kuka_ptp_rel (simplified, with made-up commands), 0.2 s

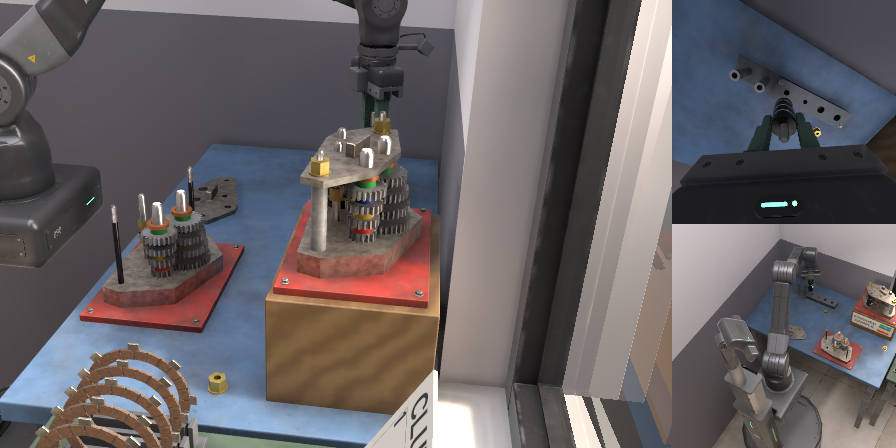R joints -18 51 59 0 70 -13, 675 136 151, 0 0 -100, 52 -85 0, 33. Torso joints 472. Base. Camera 748 -1104 566, -10 90 -44, 99 12 3

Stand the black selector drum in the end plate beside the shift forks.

PTP_REL {A1 -1.42, A2 -6.35, A3 8.45, A4 -0.01, A5 -2.04, A6 6.38}
GRIP(0.0)
